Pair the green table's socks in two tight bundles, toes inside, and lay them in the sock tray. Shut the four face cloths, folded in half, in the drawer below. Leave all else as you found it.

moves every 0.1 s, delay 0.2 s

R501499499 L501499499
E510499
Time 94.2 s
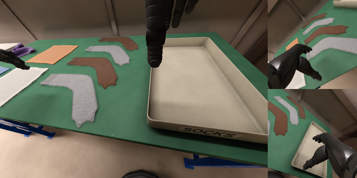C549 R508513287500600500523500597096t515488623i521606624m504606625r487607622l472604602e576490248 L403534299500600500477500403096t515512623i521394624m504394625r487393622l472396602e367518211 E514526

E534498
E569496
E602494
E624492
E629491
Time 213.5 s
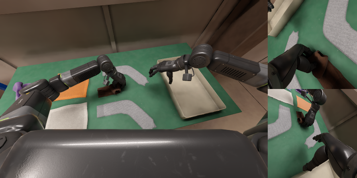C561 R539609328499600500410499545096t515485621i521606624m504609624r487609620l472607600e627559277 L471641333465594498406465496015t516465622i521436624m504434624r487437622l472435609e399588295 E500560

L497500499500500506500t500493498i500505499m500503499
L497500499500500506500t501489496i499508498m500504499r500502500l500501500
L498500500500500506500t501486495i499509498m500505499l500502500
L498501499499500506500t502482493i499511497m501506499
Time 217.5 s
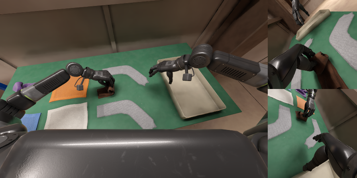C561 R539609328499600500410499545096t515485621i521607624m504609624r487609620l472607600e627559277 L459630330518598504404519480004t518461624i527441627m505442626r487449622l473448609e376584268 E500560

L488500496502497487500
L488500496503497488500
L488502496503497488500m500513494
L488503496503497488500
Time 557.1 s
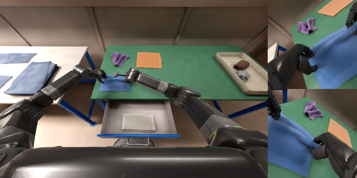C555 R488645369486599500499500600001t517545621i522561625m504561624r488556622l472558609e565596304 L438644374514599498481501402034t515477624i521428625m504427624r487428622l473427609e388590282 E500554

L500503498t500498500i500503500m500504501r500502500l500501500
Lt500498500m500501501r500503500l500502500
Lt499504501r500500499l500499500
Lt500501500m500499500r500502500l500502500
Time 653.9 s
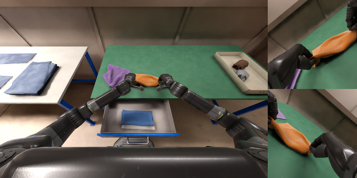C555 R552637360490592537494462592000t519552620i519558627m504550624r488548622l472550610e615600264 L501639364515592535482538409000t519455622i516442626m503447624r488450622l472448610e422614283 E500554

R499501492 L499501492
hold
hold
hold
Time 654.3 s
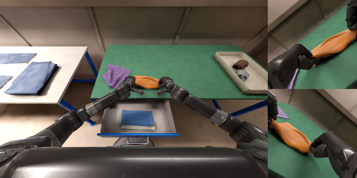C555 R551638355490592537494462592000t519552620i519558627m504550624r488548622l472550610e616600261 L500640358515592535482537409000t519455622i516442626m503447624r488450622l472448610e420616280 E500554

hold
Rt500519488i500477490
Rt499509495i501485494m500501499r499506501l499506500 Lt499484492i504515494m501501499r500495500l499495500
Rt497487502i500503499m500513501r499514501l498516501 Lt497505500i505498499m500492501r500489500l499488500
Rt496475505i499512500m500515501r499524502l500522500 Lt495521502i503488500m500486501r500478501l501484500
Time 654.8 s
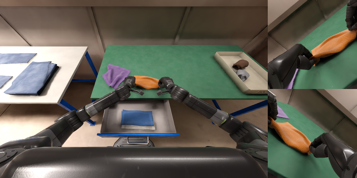C555 R551638355490592537494462592000t519552620i523558627m504550624r488548622l472550610e616600261 L500640358514593535482537409000t519455622i516442626m503447624r488450622l472448610e420616280 E500554

Rt495470506i500510499m500521503r501516499l501516499 Lt494523502i502488499m500485500r500484500l501485500
Rt496472503i499510499m500517502r501510498 Lt497519501i501490500m501489500l501490500
Rt499489500i498506498m500513501l501503499 Lt499507500i501496500m500495500r500497499l500494499
Rt500498500m500508500 Lt500501500
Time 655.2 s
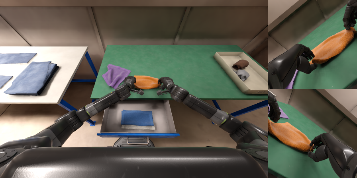C555 R551638355490592537494462592026t515527625i522570626m504567625r487570622l472572609e616600261 L500640358514593535482537409029t515475624i520430625m504431625r488430622l472430610e420616280 E500554

Rt501503500l500501500 Li500501500l500499500
Ri499499500m500502500
Ri499497500m500501500
Rm500499500
Ri500496500m500498501
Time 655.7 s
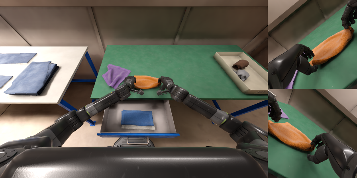C555 R551638355490592537494462592039t515522624i521576625m504576625r487572621l473574609e616600261 L500640358515593535482537409035t515478624i521429625m504428625r487428621l472426609e420616280 E500554

Ri500496500m500498501
Ri500496500
Rm501499500
R498496496497500500500m501499500 L499496496498500500500
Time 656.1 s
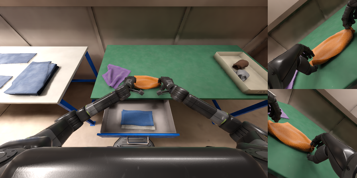C555 R551638355490592537494462592036t515522624i521573625m504574626r487572621l472574609e616600261 L500640358515593535482537409034t515478624i521429625m504428625r487428621l472426609e420616280 E500554

R498491492494500500500i500499501m501499500 L499492491495500500500
R498484490491500500500m500499500 L498484489491500501500
R499479490488500500500e508481514 L498477490488500501500
R500474494488500500500 L500470494488500501500
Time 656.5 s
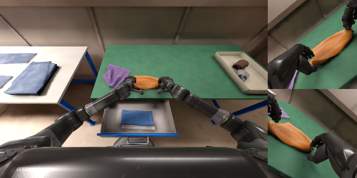C555 R551636353490594533494467594034t515522624i521570626m504572626r487572621l472574609e617599261 L500639356514594531482534408034t515478624i521429625m504428625r487428621l472426609e420615281 E500554

R501470499489500500500m500499500 L502465498489500501500
R503472502491500500500i500501499m500499499 L503467502491500501500
R503476504492500501500 L503472505492500500500
R504484509493500500500m500499499 L502482510493500500500
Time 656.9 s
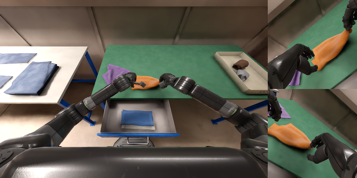C555 R551627351489598519494481598033t515522624i521570626m504572626r487572621l472574609e619592267 L501628354513598517482519404034t515478624i521429625m504428625r487428621l472426609e421611287 E500554

R505490515494500500500i501502500 L500489516494500500500
R506495524495500500500m500499500 L499495524495500501500e508486516
R508496531495500500500 L499497531495500500500e509484517
R507497531496500500500m500500501 L499497531496500500500
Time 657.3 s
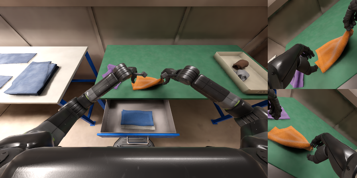C555 R553622354489599510494490599034t515522624i521571625m504571625r487572621l472574609e619588272 L501622358513599508481510402034t515478624i521429625m504428625r487428621l472426609e426607294 E500554

R506498525497500500500i499500500 L498498526
R503499514m500501500 L499498515499500500500
R501498505 L498498506
hold
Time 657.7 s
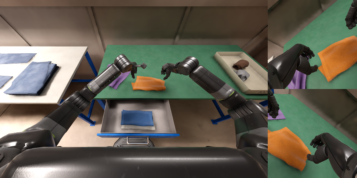C555 R556621365488599504494495600034t515522624i521572625m504571626r487572621l472574609e615587279 L501621368512599503481505402034t515478624i521429625m504428625r487428621l472426609e429601299 E500554

hold
hold
R499499500
hold
L499500499
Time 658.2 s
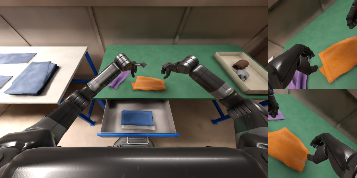C555 R556621366488599504494495600034t515522624i521572625m504572625r487572621l472574609e614587280 L501621370512599503481505402034t515478624i521429625m504428625r487428621l472426609e430600300 E500554

hold
hold
hold
R502502500500502500500t500499500i500501500m500501500l500501500 L502503503t500505500i500494500m500495500r500495500l500495500
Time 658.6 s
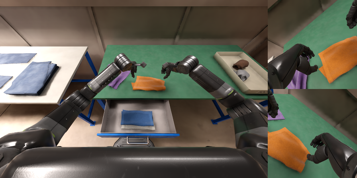C555 R556621366488599504494495600034t515522624i521572625m504572625r487572621l472574609e614587280 L501621370512599503481505402034t515478624i521429625m504428625r487428621l472426609e430600300 E500554

R504506502500504500500 L506507507t500506500i500493500m500494500r500494500l500493500
R506512503500508499500 L510512511500499500500
R507516504499510499500 L512516514i500498500
R507520502499511499500 L512519515499499500500
R506521502499511499500 L511521514
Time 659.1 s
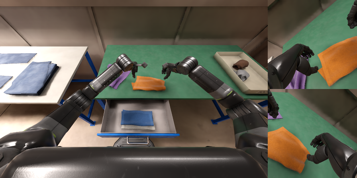C555 R558623367489599505499495600036t515521624i521573625m504572625r487572621l473575609e614588280 L503624372512599503482505402045t515483624i521423625m504423625r487422621l472420609e432600301 E500554

R504522500500511498500 L510521511500499501500
R502522500500511498500 L508523508
R501523498500507499500e494509499 L506524506
R499524497500504500500e496507497 L505524505
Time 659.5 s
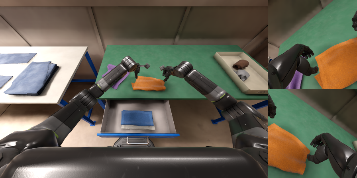C555 R561632368491599505514496599036t515521624i521573625m504572625r487572621l473575609e611592279 L508632377511599502483504402046t515484624i521422625m504422625r487422621l472419609e439600301 E500554

R499521497 L504521503
R499516497 L502515501
R499509497 L500508499500500500500
R499502498 L499502499
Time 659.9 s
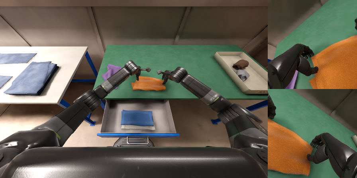C555 R561641367492600505521496598036t515521624i521573625m504572625r487572621l473575609e609596278 L511641380511599502483504402046t515484624i521422625m504422625r487422621l472419609e443602301 E500554

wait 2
L499499500
hold
R499500499 L499500499
R499501499 L499501499
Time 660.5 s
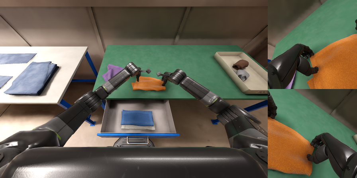C555 R561644367492600505520496598036t515522624i521573625m504572625r487572621l473575609e609597277 L511644380511599502483503402047t515484624i521422625m504422625r487422621l472419609e444602300 E500554

R499502499 L499502499
R499503499 L500503499
hold
R499502499 L500502499
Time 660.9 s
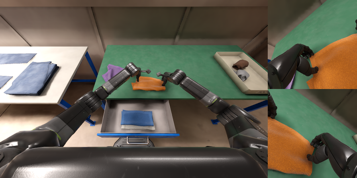C555 R561644367492600506521496598036t515522624i521573625m504572625r487572621l473575609e609597277 L511645380511599502483504402047t515484624i521422625m504422625r487422621l472419609e444602300 E500554

Lt501501501
R499502500 L499502499
Lm501500501
Rt499499500
R499502499
Lt502501500
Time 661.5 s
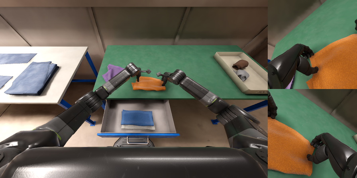C555 R561644368492600505521496598036t515521624i521573625m504572625r487572621l473575609e609597278 L511645381511599502483504402046t514484625i521422625m504422625r487422621l472419609e445602301 E500554

Lm499500500
Rt500501500i500501500r500497500l500497500 Lt501498500i500501500m499501500r500504500l500505500
R499502498t501508499i500497500m500498500r500496500l500495500 L499502498t501492499i500504500m500503499r500506500l500506500
R499502497t502518496i500492499m500495499 L499503497t501483497i500508499m500505499
R499502497t503527492i500486497m500492498r500498500 L499503496t502473493i500513497m500508498r500503500l500503500
R499502497t503527490i500485496m500491497r500497500l500497500 L498502496t503472491i499515497m500509498r500503500l500504500
Rt501516494m500493498r500495500l500496500 L498501496t502482494m500508499r500505500l500505500
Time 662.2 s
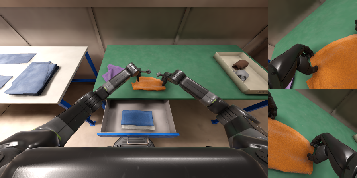C555 R561645367492600505520497598026t516529623i521569625m504570625r487569621l473570609e609597278 L511645380511599502483503402036t515477624i521426625m504425625r487427621l472425609e445602300 E500554

R498500497t500507498m500495500r500495500l500495500 L498501496t500493499i500507499m500506500r500506500l500506500
R498500497t500504500i499493499r500495500l500495500 L498502496t499501502i500505500r500506500l501506500
R498501497l500496500 L498502496m500504501r500506500l501506500
R499501497t500502500m500498500r500497500l500496500 L498503496t499504502i500503500r500505500
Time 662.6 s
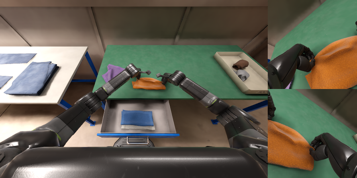C555 R561645366492600506521496598001t517546618i521562623m504561623r487564621l473566609e609597277 L511645379511599502483504402003t517454618i520437623m504435623r487432621l472430609e444603299 E500554

R499502497i500492498m500498500r500497500 L499503496t499502502i500502500r500504500l500504500
R499502497t500502500l500498500 L499503496t499503502m500502500r500503500
R499502497t500507497i500490497m500497499 L498503495t500497500i500505499m500503500l500503500
R499502496t500508497i500490497r500499500l500499500 L498503495r500502500
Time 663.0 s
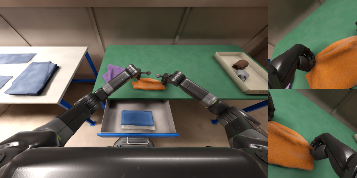C555 R560646366492599506520496598000t517546620i520562624m504560623r487560621l473561609e609598277 L511645378511599502483504402001t517456620i520440624m504438624r487439621l473437609e443604299 E500554

R499502496t501514493i500486495m500495499 L498503495t501490496i500509498m500505499r500502500l500502500
R499503496t501516493i499485495m500494499r500499500l500499500 L498503496t501489495i500509497m500506498r500502500l500502500
R499503496t501518491i499483494m501493498r500499500l500499500 L498503496t501483492i500512496m500508498r500502500l500502500
Ri499482494r500498500l500499500 L498503496t501486493i499511495r500502500l500502500
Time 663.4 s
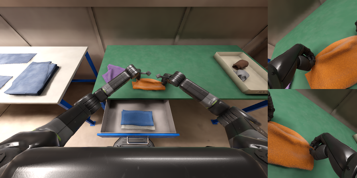C555 R560645365492599506520496598000t517546620i521562625m504559623r487558621l473560609e609598276 L511645377511599502483504402000t517454620i521442624m504440624r487442621l473440609e443604299 E500554

R499503496t502519490i499481493m501493498l500498500 L498503495t502484492i499513495m501506499r500502500l500502500
R499502496r500498500 L498502495t502486492i499515494m501505498r500503500l500502500
R499503496t502520490i499481493l500498500 L498503496t503485492l500502500
Rt502520489i500480493m500493497 Li499517493m500505498r500502500l500502500
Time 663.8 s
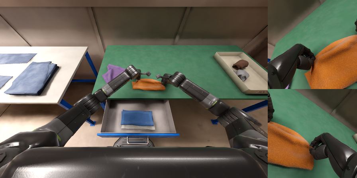C555 R560645365492599506520495598000t517547620i521562625m505557624r487556621l473558609e609598276 L511646376511599502483504402000t516448618i521443624m504446623r487444621l472442609e442605298 E500554

Rr500499500 L499503498t503485492
Rt502521489m500492497l500499500
R499503498 Lr500501500l500501500
Ri498480492r500499500 Lt503485491m500505498
Ri498479492m500492497l500499500
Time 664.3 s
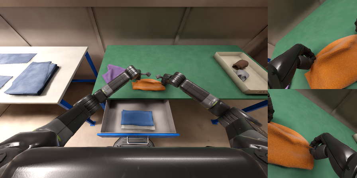C555 R560645364492599506521495598000t518547620i522561626m504557624r487554621l473556609e610598276 L511646376511599502483504402000t516447618i522443624m504447623r487447622l472445610e442605298 E500554

hold
Rt502522488r500499500
Rm501492497 L499499500500500500500
L499498499
L499496498499500500500
Rl500499500 L499492498t503484491
L499487499t503485492
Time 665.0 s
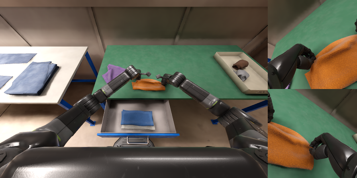C555 R560645364492599506520495598000t518546621i521561626m505556624r487553621l473555609e610598276 L511645376511599502483504402000t516447618i522443624m504448623r487448622l472446609e442605298 E500554

L498484500t502497498i498508497m500497501r500494501l499494501
L498485499t500520505i500492500m500484502r500488501l499488501
L497487497t499535507i501481501m499479503r500478500l500479500
L497490496i500482501m500484502r500484499
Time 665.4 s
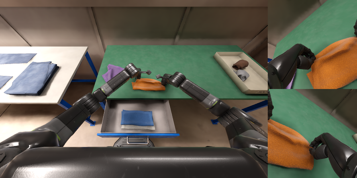C555 R560645364492599506520495598000t518546621i521561626m505556624r487553621l473554609e610598276 L511641375511599502483503402000t516448618i522442625m504447623r487444622l472442610e442604299 E500554

Lt500520502i499488501m501488501
Lm501494500r500494500l501494499
hold
hold
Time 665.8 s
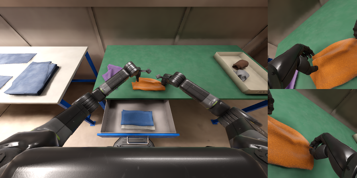C555 R560645364492599506520495598000t518546621i521561626m505556624r487553621l473554609e610598276 L510638374511599502483503402043t515482625i521424626m504425626r487426621l472424610e440604299 E500554

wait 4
L500499501t500501500i500498500m500499500r500499500l500499500
L501501504501500501500
L502503505503499502500m500499500
L502505505503499502500
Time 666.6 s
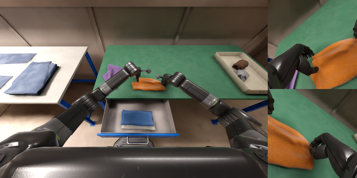C555 R560645364492599506520495598000t518546621i521561626m505556624r487553621l473554609e610598276 L510638375511599501483503402046t515484625i521423626m504423625r487422622l473420609e441604299 E500554

L500507503
L499508501501500501500
L499509499
L499507499
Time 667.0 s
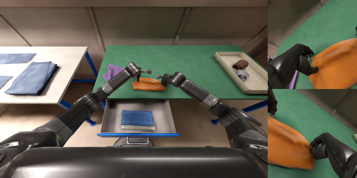C555 R560645364492599506520495598000t518546621i521561626m505556624r487553621l473554609e610598276 L511640377509600504484506401048t515484625i521421626m504422625r487421622l473419609e442604299 E500554

hold
hold
L499500499
hold
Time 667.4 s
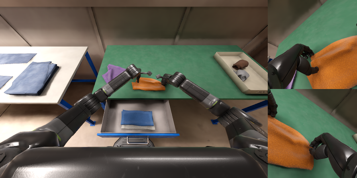C555 R560645364492599506520495598000t518546621i521561626m505556624r487553621l473554609e610598276 L511643377508600505484506402048t515484625i521421626m504422625r487421622l473419609e443604299 E500554

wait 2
L500501500t499501500
Lt499501499
L500501499
L499501499
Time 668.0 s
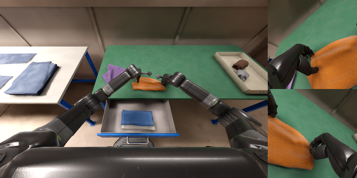C555 R560645364492599506520495598000t518546621i521561626m505556624r487553621l473554609e610598276 L511644377508600505484506402048t515485625i521421626m504422625r487421622l473419609e443604299 E500554

L499502499
Lt501500500
L499502500
hold
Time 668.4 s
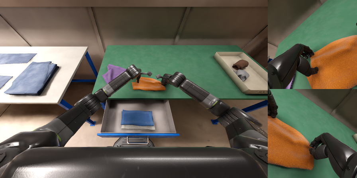C555 R560645364492599506520495598000t518546621i521561626m505556624r487553621l473554609e610598276 L511644377508600505484506402048t514485624i521421626m504422625r487421622l473419609e443605298 E500554

hold
Lt501500501
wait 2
L499502499t501498500i500502500m500501500r500504500l500504500
L499502498501500499500t501493499i500505499m500502499r500506500l500506500
L499502497t500495500m500504500r500504500l500504500
Lt501491499i500505499r500504500l500504500
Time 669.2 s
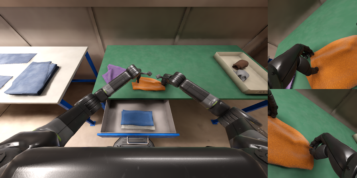C555 R560645364492599506520495598000t518546621i521561626m505556624r487553621l473554609e610598276 L511644377508600505484506402048t515485624i521422626m504422625r487422622l473420609e443604299 E500554

L498502498501500500500t500499500i500501500m500501500r500502500l500502500
L498502498m500501500r500503500l500502500
Rt502523488 L498501498502500500500t501491499i500504500m500504499r500503500l500503500
L498502498t500500501i500501500m500502500l500502500
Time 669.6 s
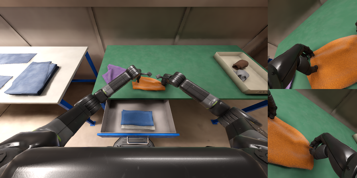C555 R560645364492599506520495598000t518546621i521561626m505556624r487553621l473554609e610598276 L511644376509599505484507402037t515479624i521428625m504426625r487428622l472426609e443605298 E500554

L498501498502500500500t500498501i500504500m500504500r500503500l500504500
Ri499478491m500492496 L499501498t499499501i500503501m500504501
Rm500491496r500499500 L499502497502500500500t499498500m500504500r500504500l500504500
L498503497t500497500i500505500m500505500
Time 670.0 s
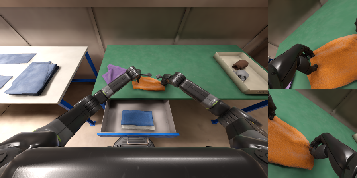C555 R560645364492599506520495598000t518547621i521562626m505556624r487553621l473554609e610598276 L511644376509599507483508402031t516475624i521430625m504429625r487431622l472429609e442606297 E500554

Li500507500m500505500r500505500l500504500
L498503498501500499500t500498501m500505500
L498503498502500499500t500498501i500505500m500505500r500505500l500505500
Lt500497500m500505500
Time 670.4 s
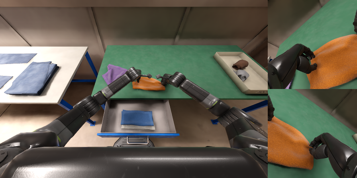C555 R560645364492599506521495598000t518547621i522561626m504556624r487552621l473554609e610598276 L511644375509599509483510402021t515471624i521436626m504435625r487436622l472434609e441607297 E500554

L498504498502500500500t500495500i500505499m500505500r500504500l500505500
L498504498502500500500t500495500m500504500
L498503497502500500500t500495500i500506500m500505500r500506500l500506500
L498503498502499500500t500495500m500506500r500506500l501506500
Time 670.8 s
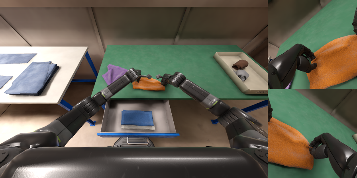C555 R560645364492599506521495598000t518547621i522561626m504556624r487552621l473554609e610598276 L511644375510599511483512402013t515468624i521440626m504441626r487441622l472439609e440608296 E500554

L498504498t500494500i500506500m500506500r500506500l501506500
L498504499t500494500i500507499m500507499r500506500l500506500
Lt500498499i500507498m500502499r500505500l500505500
Lt501489497i499506498m500504498
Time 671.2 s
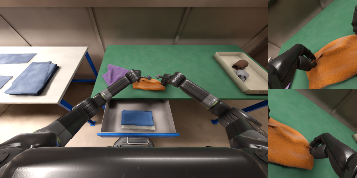C555 R560645364492599506521495598000t518547621i522561626m504556624r487552621l473554609e610598276 L511644374510599514484515402005t515465625i521445626m504445626r487448622l473446609e440609295 E500554

Lt503475491i498512495m500507497
Lt504464483i498518492m501511495
Lt505463481i498521490m501511494
Lt505467482
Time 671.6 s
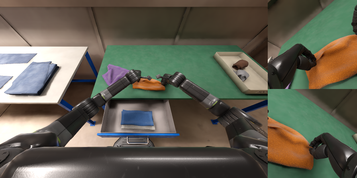C555 R560645364492599506521495598000t518547621i522561626m504556624r487552621l473554609e610598276 L511644374510599514484515402000t515462625i521448626m504448626r487453622l472451609e440609295 E500554

Lt505473485
L498502499t506476486m501507496
L499499500i498519491m501507497
L499497500499500500500t504485492i498513494m501503498r500497500l500497500
